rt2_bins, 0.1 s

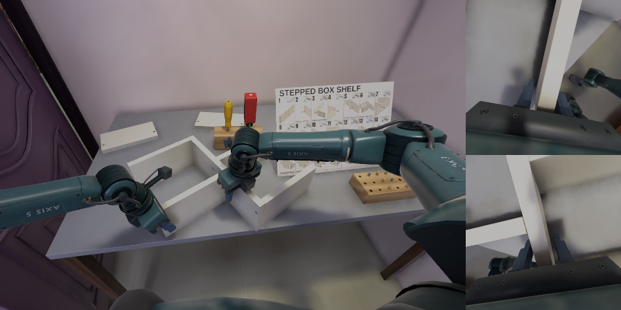R 476 -188 66, 17 5 -99, 27 -96 0, 40. L 463 15 55, 8 -29 -95, -96 -28 0, 34. Base. Head -22 42. Camera 107 -31 577, 69 -28 -67, -37 -93 0

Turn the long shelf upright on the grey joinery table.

0 128 128 138 128 128 128 163 128 129 139 128 128 128 177 128 128 128 128 128
